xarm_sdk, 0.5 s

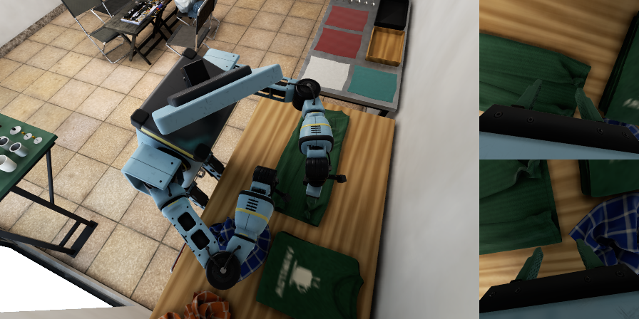R 373 -91 920, 8 6 -99, 1 -100 -6, 66. L 543 -4 937, 18 6 -98, 1 -100 -6, 66. Base. Camera 451 -448 1852, -24 45 -86, 92 39 -5
right.set_servo_cartesian([373.0, -91.3, 920.4, -176.5, -4.6, 0.5])
right.set_gripper_position(509)
left.set_servo_cartesian([543.4, -3.5, 937.0, -176.6, -10.5, 0.1])
left.set_gripper_position(506)
base.move(0.0, 0.0, 0.0)

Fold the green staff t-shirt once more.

right.set_servo_cartesian([370.2, -67.4, 862.6, -175.4, -5.6, 0.4])
left.set_servo_cartesian([568.7, -57.3, 872.3, -175.6, -16.5, -0.4])
base.move(0.1, 0.2, 0.0)
